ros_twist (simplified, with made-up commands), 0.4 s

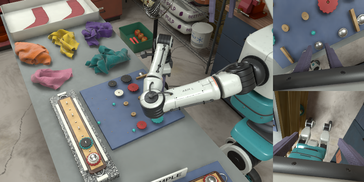R 425 -85 280, -29 12 -95, -2 -99 -12, 128. L 382 310 51, 0 0 -100, 91 -41 0, 41. Base. Camera -301 909 923, 59 -40 -71, -56 -83 0

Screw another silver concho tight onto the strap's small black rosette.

right_twist: {linear: {x: 0.000, y: 0.000, z: 0.000}, angular: {x: 0.00, y: 0.00, z: 0.00}}
right_gripper: {position: 0.128}
left_twist: {linear: {x: 0.000, y: -0.001, z: -0.007}, angular: {x: 0.00, y: 0.00, z: 0.00}}
left_gripper: {position: 0.041}
cmd_vel: {linear: {x: 0.000, y: 0.000}, angular: {z: 0.000}}
